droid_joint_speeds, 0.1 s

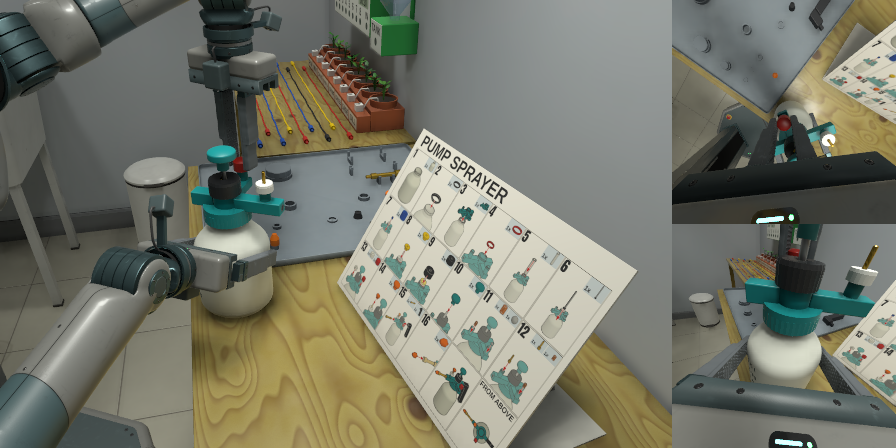R joints 55 23 -77 118 -119 38 -1, 457 189 93, 2 91 -41, 100 -2 0, 117. L joints 121 52 -106 128 110 -85 149, 455 247 229, 0 0 -100, 97 -23 0, 25. Torso joints 631. Base. Camera 836 -485 593, -25 82 -51, 96 29 0

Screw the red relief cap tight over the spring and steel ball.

[0.00, 0.00, 0.00, 0.00, 0.00, 0.00, 0.00, 0.16, -0.21, 0.05, 0.27, 0.00, -0.03, -0.13, -2.12, 0.85, 0.001, 0.000, 0.000, 0.00]
